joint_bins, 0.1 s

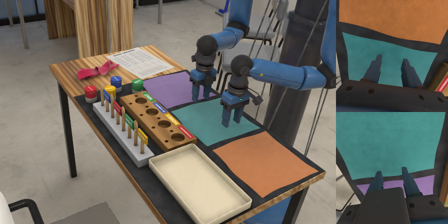R joints -27 -14 116 0 -102 -63, 319 -95 54, 0 0 -100, 100 0 0, 45. L joints -27 -14 116 0 -102 -63, 320 95 54, 1 0 -100, 100 0 1, 45. Torso joints 666. Base. Camera 1116 845 790, -47 -69 -56, -84 53 6

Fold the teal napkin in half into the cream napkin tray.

128 128 124 128 132 128 122 128 128 124 129 131 128 122 128 128 128 128
